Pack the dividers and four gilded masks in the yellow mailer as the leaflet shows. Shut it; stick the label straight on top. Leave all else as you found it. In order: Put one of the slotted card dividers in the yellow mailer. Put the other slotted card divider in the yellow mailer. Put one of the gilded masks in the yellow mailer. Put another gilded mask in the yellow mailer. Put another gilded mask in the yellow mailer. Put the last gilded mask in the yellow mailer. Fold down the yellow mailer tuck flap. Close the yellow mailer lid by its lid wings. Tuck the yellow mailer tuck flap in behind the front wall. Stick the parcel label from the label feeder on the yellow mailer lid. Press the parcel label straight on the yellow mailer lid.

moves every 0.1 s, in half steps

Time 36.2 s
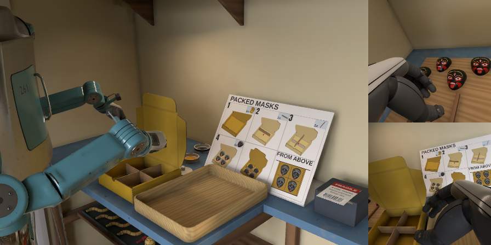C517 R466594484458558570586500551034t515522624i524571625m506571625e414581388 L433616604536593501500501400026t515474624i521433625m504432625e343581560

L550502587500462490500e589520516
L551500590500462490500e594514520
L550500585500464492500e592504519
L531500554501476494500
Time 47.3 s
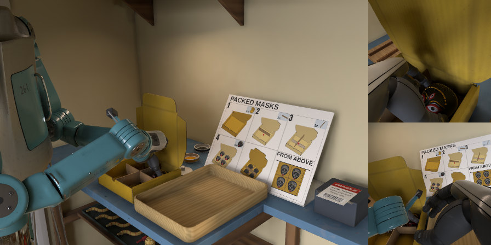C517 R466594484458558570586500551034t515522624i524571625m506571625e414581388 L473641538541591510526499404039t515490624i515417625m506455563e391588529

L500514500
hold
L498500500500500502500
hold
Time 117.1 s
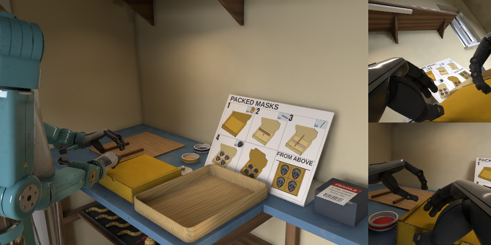C517 R427628529478568570567458561036t515521624i524572625m507571625e406590414 L433622557576559475437577490018t515470625i524437626m506437626e324577553

R527442428t500505500i500496500m500495500 L495464511486488507500t501488497i500505499m500505498
R544452418t500503500i500496500m500497500 L503482505484484509500t500497500i500502500m500502500
R554460416500502500500t500499500i500501500 L507490506482484508500t500494498i500503499m500503499
R563468420498508498500t501506499i500497500m500496499 L507490506481484510500t501486495i499508497m500508497
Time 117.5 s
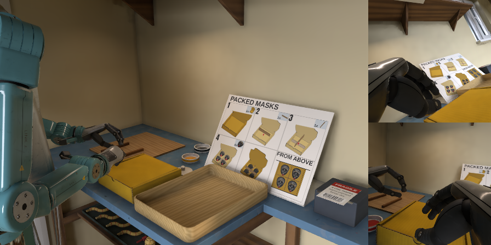C517 R436618512479568570568458561028t515525624i524568625m507567625e412587396 L433618559575561475434571475004t515462624i523443625m506442625e319576553

R573476431499512496500t500501500i500499500m500499500 L507492506481482510500t500499500i500501500m500501500
R584484437497516493500t500505499i500498499m500498499 L507492504481482510500t500496499i500502500m500501500
R590488441496518491500t501511498i499495499m499495499 L510492502482482508500t499508503i501497502m500497502
R588490440496518491500t500501500i500499500m499500500 L509492504484482509500
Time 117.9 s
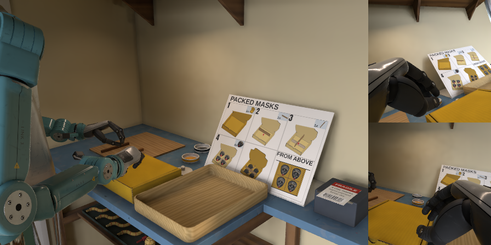C517 R454615499491571570572456554015t516533623i523564624m506563624e416582386 L435616559574563477434562457001t515460624i524444625m506444625e318577550

R587490442496518491500t500504499i500498500m500498500 L507494504483482511500
R587490442496520491500t499493501i501502501m501504501 L507492504481482510500
R589490443495520493500 L507492504481482510500
R589490443495518493500m500503501 L509492504482482508500
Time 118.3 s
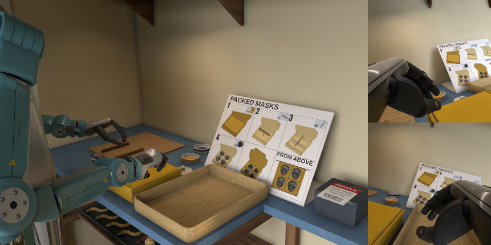C517 R474613486504573568576453545022t515528624i524566625m507566625e418579381 L436615560572565477436550441006t515464625i524443626m506443625e317580546

R590490441496518491500t500498501 L509492504482482508500
R588490440496520491500 L509492504481484510500
R587490442496520491500 L507492504483484511500
R587490442496520491500 L507492506483482511500
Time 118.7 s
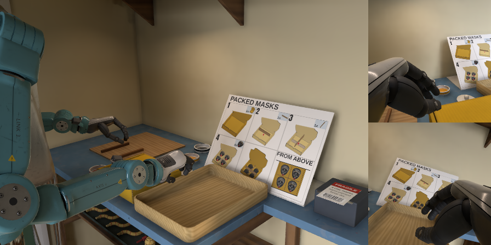C517 R493610474518574565578450536024t515527624i524566625m506566625e422577378 L438613561570567477441537428006t515464625i524443626m506443625e319583540

R589490443495518493500 L509492504481482510500
R589490443495518493500 L509492504481482510500
R589490443496520491500 L509492504484482509500
R587490442496520491500 L507492504484482509500
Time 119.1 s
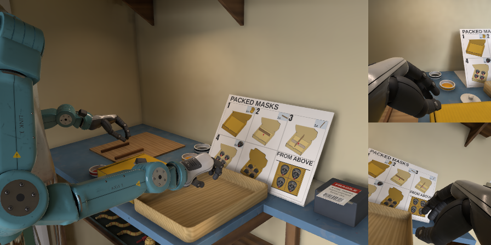C517 R512608462530574560580446527024t515527624i524566625m506566625e427575377 L440611562569569477449523417006t515464625i524443626m506443625e324587534

R587490442496518491500 L507492504481482510500
R589490443495518493500 L509492504481482510500
R589490443495520493500 L511490505481484510500
R570492456495516493500 L507492504486486507500
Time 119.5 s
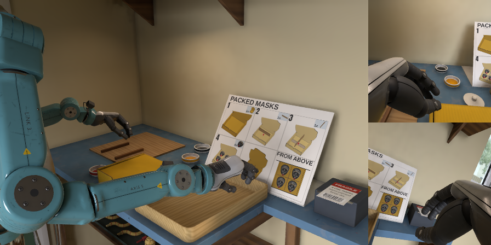C517 R531606450541574553580442518024t515527624i524566625m506566625e433574378 L442609563567571476459508409006t515464625i524443626m506443625e330589529

R534496479
L500500500500498502500
hold
hold
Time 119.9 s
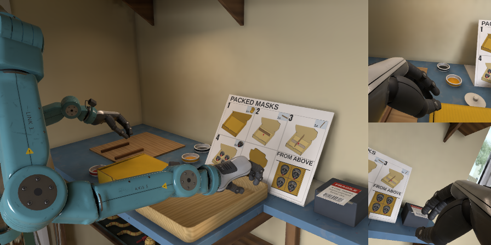C517 R533606448543574552579442517024t515527624i524566625m506566625e435575378 L442609563566571476461506408006t515464625i524443626m506443625e332589528

L500500500
hold
B500498502
B498491506
B496482513
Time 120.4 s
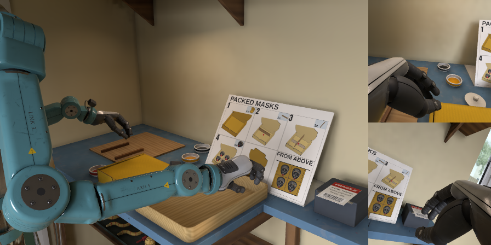C517 R534606449543574552579442518024t515527624i524566625m506566625e436575378 L441610562567571477462506408006t515464625i524443626m506443625e332589526

B494472521
B493463528
B492455533
B491448538
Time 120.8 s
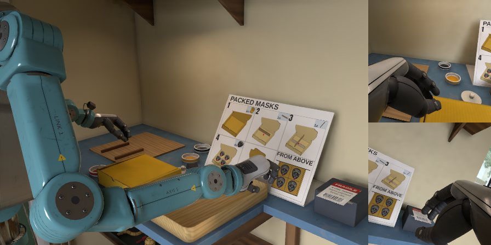C517 R544606449538574556577442525024t515527624i524566625m506566625e451575370 L442609554568571483470506405006t515464625i524443626m506443625e335589510

B490443542
B489438546
B489435548
B489434549
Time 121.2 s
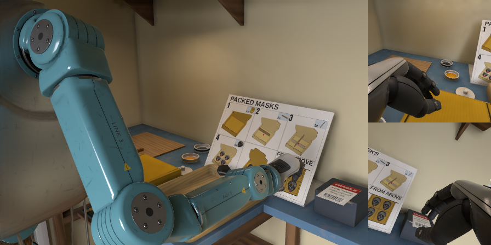C517 R560606451529574561573442536024t515527624i524566625m506566625e478575360 L444609540570571493484506401006t515464625i524443626m506443625e344589483

B489434549
R500500500 B489435549
B489437547
B490441543
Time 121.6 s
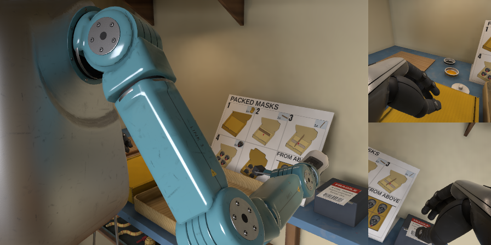C517 R576606455520574564567442546024t515527624i524566625m506566625e508575354 L447609526570571504499506400006t515464625i524443626m506443625e357589455

B491447539
B492453535
B492461530
B494469523
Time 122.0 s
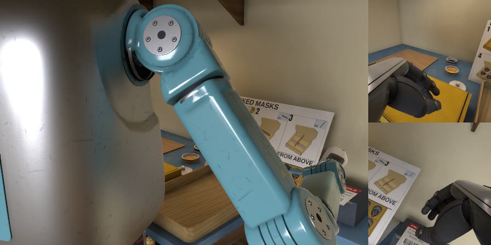C517 R587606460513574566562442553024t515527624i524566625m506566625e531575352 L451609518569571511509506401006t515464625i524443626m506443625e370589436

B496478516
B497488509
hold
hold
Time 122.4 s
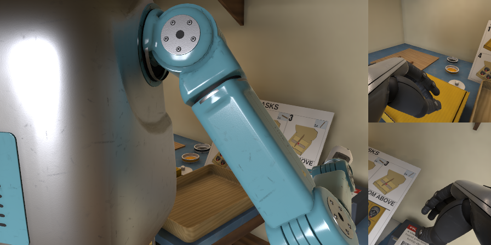C517 R589606461512574566561442554024t515527624i524566625m506566625e538575352 L452609516569571512511506401006t515464625i524443626m506443625e374589431

hold
hold
hold
hold
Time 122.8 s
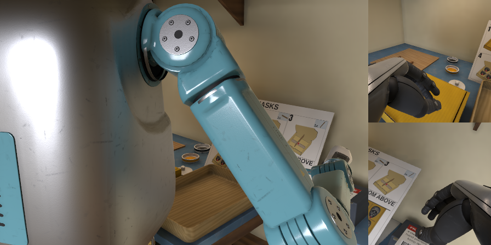C517 R589606461512574566561442554024t515527624i524566625m506566625e537575352 L452609516569571512511506401006t515464625i524443626m506443625e374589431

hold
hold
R500526498510500490500
R498550498519498478500
R497566497525498473500
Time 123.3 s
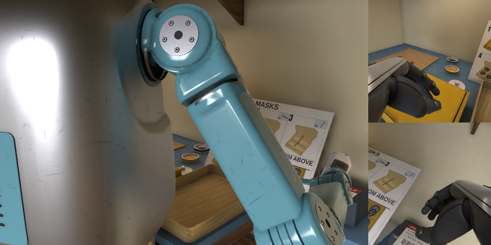C517 R589611461517568571556434550024t515527624i524566625m506566625e533578354 L452609516569571512511506401006t515464625i524443626m506443625e374589431

R498564498525498473500
R497566497525498473500
R498560502524498475500
R506544510516498483500
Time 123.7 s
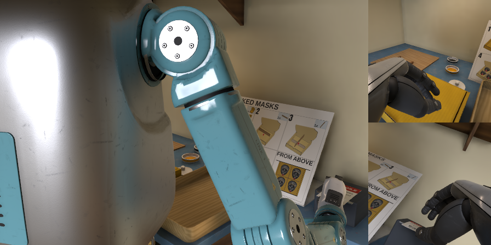C517 R589623461527550582540416537024t515527624i524566625m506566625e528584366 L452609516569571512511506401006t515464625i524443626m506443625e374589431

R518524519508500492500
R528512523503500497500
R528506523
R519504517
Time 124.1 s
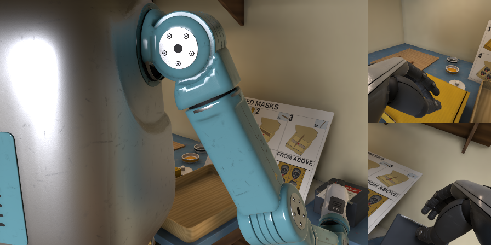C517 R593626465529545585537413534024t515527624i524566625m506566625e532584378 L452609516569571512511506401006t515464625i524443626m506443625e374589431

hold
hold
hold
Rt500506500i500495500m500495500
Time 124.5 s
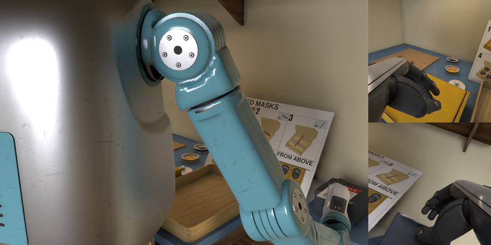C517 R594627466529545584537413534024t515527624i524566625m506566625e533584380 L452609516569571512511506401006t515464625i524443626m506443625e374589431

hold
Ri500495500m500495500
Rt500505500i500495500m500494500
Rt500505500i500495500m500495500
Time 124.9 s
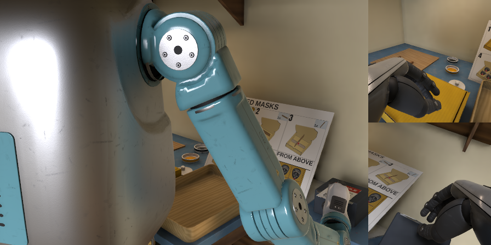C517 R594627466529545584537413534012t515533625i524560626m506560626e533584380 L452609516569571512511506401006t515464625i524443626m506443625e374589431

Ri500494500m500494500
Rt500505500i500494500m500494500
Rt500505500i500494500m500494500
Rt500503500m500499500
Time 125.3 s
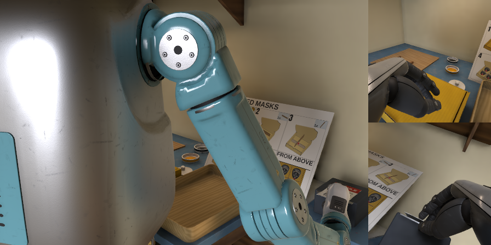C517 R594627466529545584537413534001t515538625i524553626m506554626e533584379 L452609516569571512511506401006t515464625i524443626m506443625e374589431

Rt500505498i499498499m500497498
Rt501509496i498497498m499495496
Rt501513495i498495497m499492496
hold
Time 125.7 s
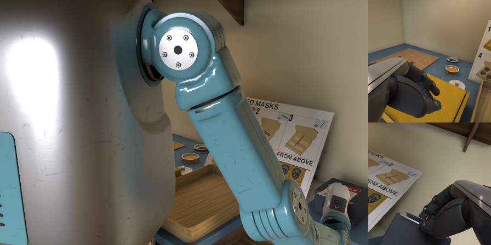C517 R594626466529545584537413534000t515540624i523552625m506554625e533584380 L452609516569571512511506401006t515464625i524443626m506443625e374589431

hold
hold
Re512494492
Rm500492496e523488489
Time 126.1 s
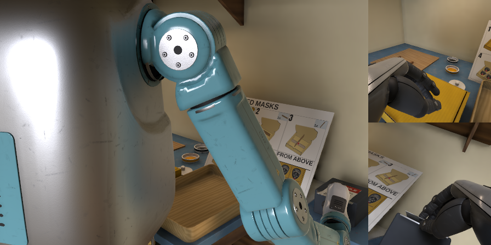C517 R594626466529545584537413534000t515541624i523552625m506554626e534583379 L452609516569571512511506401006t515464625i524443626m506443625e374589431

Re527486490
Re525486491
Re524484493
Re526484496
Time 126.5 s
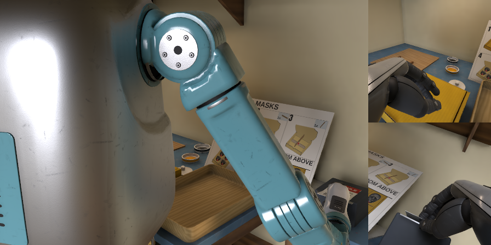C517 R594627466529545584537413534000t515541624i523552625m507554625e539580377 L452609516569571512511506401006t515464625i524443626m506443625e374589431

Re525484498
Re525484500
Re524482503
R498498500e524482501
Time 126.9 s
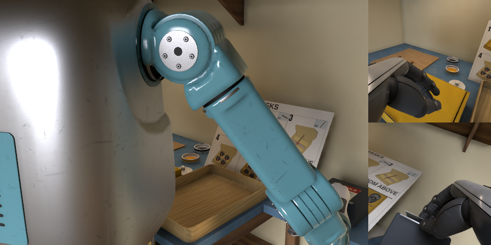C517 R594627466529545584537413534000t515541624i523552625m507554625e544577378 L452609516569571512511506401006t515464625i524443626m506443625e374589431

R495486495
R490468490
R488442489
R491420494
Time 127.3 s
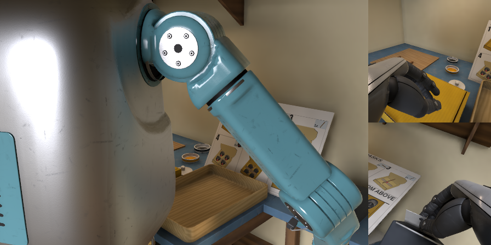C517 R593620464529546584537414534000t515541624i523552625m507552625e548573369 L452609516569571512511506401006t515464625i524443626m506443625e374589431

R473420502500496500500
R449434509500490500500
R423458515500486498500
R405480519502482498500
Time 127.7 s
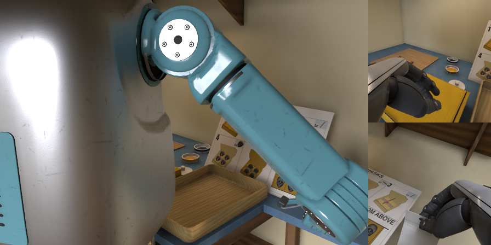C517 R583607466525546585535414537000t515541624i523552625m507552625e550568358 L452609516569571512511506401006t515464625i524443626m506443625e374589431

R394494523502482500500
R394494523502482500500
R395494521500480500500
R395496521500480500500
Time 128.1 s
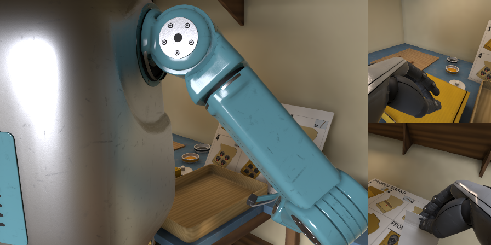C517 R560605471513546588530414540000t515541624i523552625m507552625e546571356 L452609516569571512511506401006t515464625i524443626m506443625e374589431

R392496522500480500500e487514505
R394496523502480500500
R395496521500480500500
R395496521500480500500
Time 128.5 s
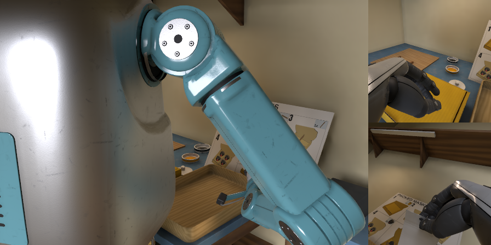C517 R538605475501546589524414544000t515541624i523552625m507552625e541575358 L452609516569571512511506401006t515464625i524443626m506443625e374589431

R395494521500482500500
R394494523500482500500
R394496523500480500500
R394498525500482500500
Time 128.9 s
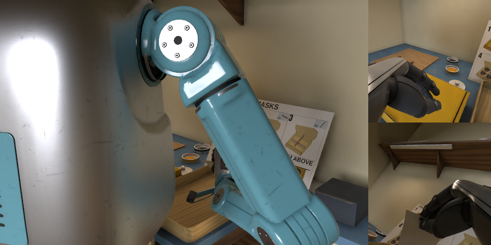C517 R515604480489546588518414547000t515541624i523552625m507552625e535580361 L452609516569571512511506401006t515464625i524443626m506443625e374589431

R396500532500486500500e457528533
R397504538500492502500t501510496i499496498e446532539
R399506545e432534544
R401510547500498500500e422532546
